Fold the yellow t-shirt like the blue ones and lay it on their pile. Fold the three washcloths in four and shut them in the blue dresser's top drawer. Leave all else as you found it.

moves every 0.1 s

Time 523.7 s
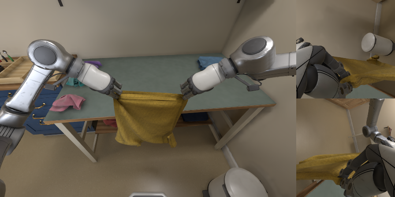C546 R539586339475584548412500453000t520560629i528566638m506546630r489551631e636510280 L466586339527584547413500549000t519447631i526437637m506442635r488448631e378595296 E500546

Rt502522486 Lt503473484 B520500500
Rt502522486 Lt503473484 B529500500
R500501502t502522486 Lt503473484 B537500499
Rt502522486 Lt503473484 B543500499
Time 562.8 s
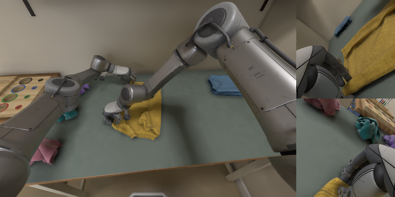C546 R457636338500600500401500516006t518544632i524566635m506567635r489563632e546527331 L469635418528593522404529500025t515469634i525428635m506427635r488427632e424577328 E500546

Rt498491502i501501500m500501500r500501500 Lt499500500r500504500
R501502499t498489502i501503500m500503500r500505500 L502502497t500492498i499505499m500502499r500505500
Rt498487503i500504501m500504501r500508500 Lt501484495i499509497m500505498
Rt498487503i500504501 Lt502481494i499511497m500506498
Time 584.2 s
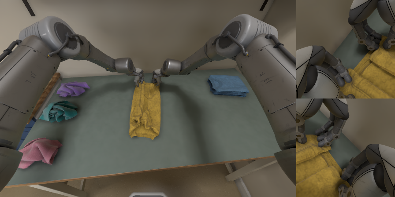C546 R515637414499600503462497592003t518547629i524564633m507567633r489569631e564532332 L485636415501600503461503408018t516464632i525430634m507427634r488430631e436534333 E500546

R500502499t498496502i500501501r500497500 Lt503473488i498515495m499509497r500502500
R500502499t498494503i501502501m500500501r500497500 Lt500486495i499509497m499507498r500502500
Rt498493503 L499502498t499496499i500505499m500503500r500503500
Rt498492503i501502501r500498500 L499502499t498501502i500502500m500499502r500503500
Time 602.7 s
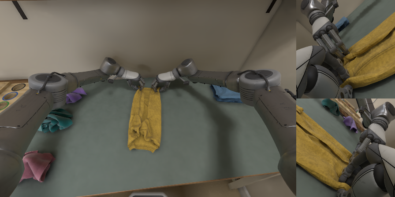C546 R517636398476597507403476501008t518543631i524565633m507569634r489568632e592567325 L484637403525597507403525500001t519451629i524435633m506433633r488433632e414572327 E500546

Rt500509497i500495498m500496499 L500502499t498503502i500501500
Rt498499501i500499500r500497499 L500502498t498505503i500500501r500502500
R500500499t498495502i500501501m500500501 Lt498505502r500502500
R500501499t498494502i500502501m500501501r500498500 Lt498506503i500499501r500502500
R500502499t498495502m500500501r500498500 Lt498507503r500502500
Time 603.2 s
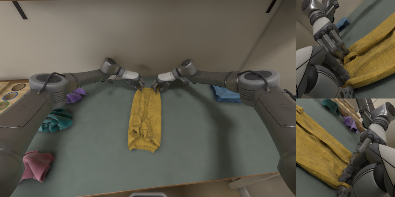C546 R517637398475597508403475501007t518543631i524564634m507567634r489564631e592568325 L484637403525597507403525500003t518454631i524435634m506433634r488436632e415572327 E500546

R500502499t498494502
Ri501502501 Lt498508503r500501500
Rt498493502 Lm501500501
Rm500501500 Li501499501
Rt498492502i500502500r500503500 L500503499t498511502i501498500m500499500r500498500
Rt498490503i500503501m500502501r500505500 Lt498513502i501497500m500499500r500495500
Rr500506500 Lt498513502m500498500r500494500
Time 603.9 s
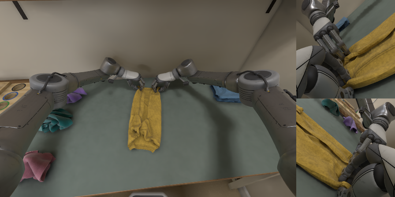C546 R517636398475597508403475501009t517542632i525567635m507568635r489566631e591568325 L484637403525597507403525500006t518455631i525434635m506432635r488435632e415572327 E500546

Rt498488503m500501500 Lt497515503i500497501
Rt498487503i500501500 Lt497516504
Rt498490503i500499500m500498500r500498500 Lt498510504i500501501m500502501r500502500
Rt498492502m499500500r500499500 Lt499501501i499504499m500502500r500505500
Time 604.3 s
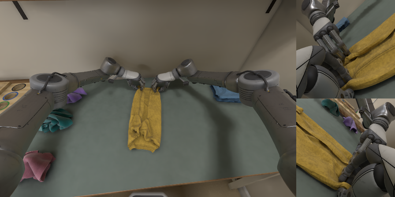C546 R517636398475597508403475501011t517541632i525568635m507568635r489569631e591568326 L484636403525597507403525500010t517458632i525431636m507432635r488431632e415572327 E500546

Rt499500500i500496499m500498499r500496500 Lt500490497i499510497m500506498r500506500
R501502499t500506499i499493498m500497499r500495500 Lt501486495i499512496m500507497r500505500
R501502499t501515495i498488496m500494498 Lt501482492i499513495m499507497
Rt502525488i498484493m499492496r500497500 L500502498t501484493m499506498
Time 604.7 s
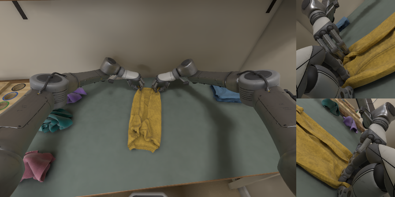C546 R517636398475597508403475501004t518544632i524564634m507566634r489564631e591568325 L484637403525597507403525500001t518453631i525436634m507435634r488437632e415572327 E500546

Rt503526486i498482492m499491496r500498500 Lt502477488i497517493m499509496
Rt503526486r500498500 Lt502475487i497518493r500501500
R501501499t502526486i497482493m500491497 L500503498t502475487
R500502499t502525487m500490497r500499500 Lt502476488m500509497r500501500
Rt503526486i497481492m500490496r500499500 Lt503474486i498520492m500510496r500502500
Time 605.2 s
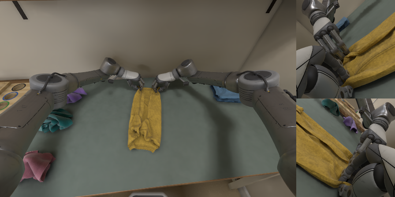C546 R517637398475597508403475501000t518547631i524563634m506564634r489561631e591568325 L484637403525596507403525500000t518452631i525436635m506436634r488439632e415573327 E500546

Rt503527486i498480492m500490496r500498500 Lt503474486
Rt503527486m500490496 Lt503474486i497521492m500511496
Rt503527486 Lt503473486
Rt503528485i497479491m500489495r500499500 Lt503473485
R501502499t503528485m500488495 Lt503472485i496521491m499512495r500501500
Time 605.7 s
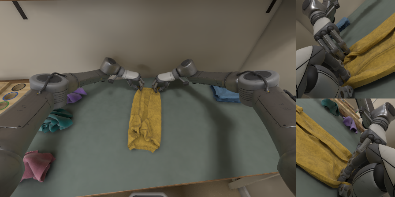C546 R517637398475597508403475501000t518548631i527562635m507564635r489559631e591568325 L484637403525596507403525500000t518452631i526437635m507436635r488441632e415573327 E500546

Rt503528484 L500503497t503472485r500502500
R501502498t503528485i494481492r500499500 Lt503472485
Rt503529485 Lt503471485
Rt503529485 Lt503471485
Rt503529484i494481491m499487494r500499500 Lt503471485m500513495
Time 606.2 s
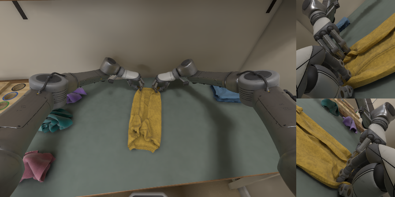C546 R517636398475597508403475501000t518548632i528561635m507565635r489558631e591568325 L484637403525596507403525500000t518452631i527437635m506436635r488442632e415572327 E500546

Rt503529484i494480491m499486494 Lt503471484
Rt503529484i493480491 Lt503471484i494522491m500513494
Rt503529484r500499500 Lt503471484r500501500
Rt503530484 Lt503471484m500513494
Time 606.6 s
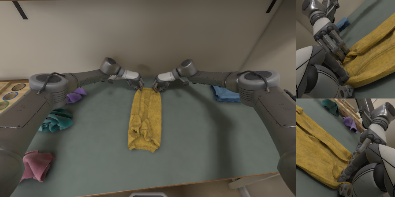C546 R517636398475597508403475501000t518548632i523562635m507562635r489557631e592568325 L484637403525596507403525500000t518452631i522436636m506438635r488443632e415572327 E500546

Rt503529484i499477490r500499500 Lt503471485i500524490
Rt503530484m499489495 Lt503471484
Rt503530484 Lt503471484
Rt503530484 Lt503471484m499512494r500501500
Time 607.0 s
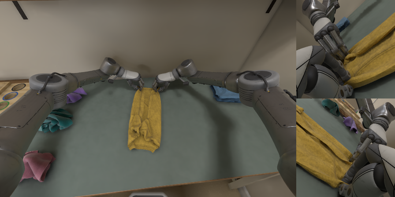C546 R517637398475597507403475500000t518548632i518563635m506561635r489556631e591568325 L484637403525596507403525500000t519451631i526437636m506438635r488444632e415572327 E500546

Rt503530483 Lt503471484
Rt503530483 Lt503471484
Rt503530483 Lt503471484
Rt503530483 Lt503471484
Rt503530483 Lt503471484
Rt503530483 Lt503471484
Rt503530483 Lt503471484
R500500499t503530483 L500502497t503471484
R500491495t503530483 L500493494t503471484
R499480491501500499500t503530483 L500482490501500501500t503471484
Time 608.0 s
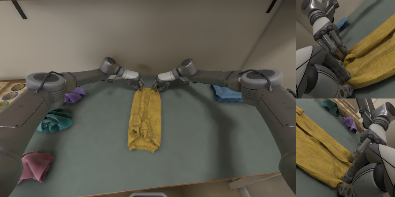C546 R517634397476597508403475501000t518548632i518563635m506561635r489556631e593567324 L484635402525597507403525500000t519451631i526437636m506438635r488444632e413571326 E500546

R499473487503500500500t503530483 L499473486503500501500t503471484
R499472485503501500500t503530483 L499471483503500501500t503471484
R499474483503501500500t503530483 L499473483503500500500t503471484
R499476482503501500500t503530483 L499476482503500499500t503471484
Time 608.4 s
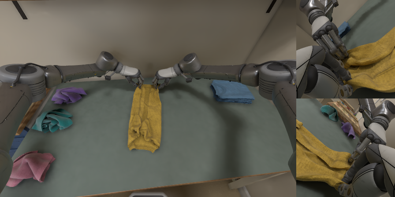C546 R516623391476596513403476500000t518548632i518563635m506561635r489556631e601558322 L484624396524596512403524501000t519451632i526437636m506438635r488444632e402562324 E500546

R499478482503501500500t503530483 L499478481503500499500t503471484
R499478480503501500500t503530483 L499477480503500500500t503471483m500513494
R499479479503501500500t503530483 L498478478503500500500t503471483
R499479478503501500500t503530483 L498479477503500500500t503471483
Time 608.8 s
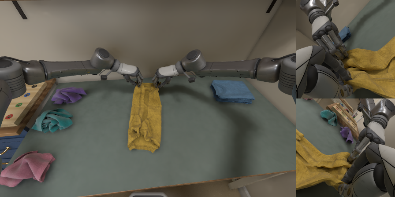C546 R516614383477596518403476501000t518548632i518563635m506561635r489556631e609549318 L483615387524596517403524502000t519451631i526437636m507438635r488444632e392554320 E500546

R499479478503501501500t503530483 L499480478503499500500t503471484
R499479478504501501500t503530483 L499480478504499499500t503471484
R498479477504501500500t503530483 L499480476504500499500t503471484i495524489
R498480476504501500500t503530483 L498479476504500500500t503471483
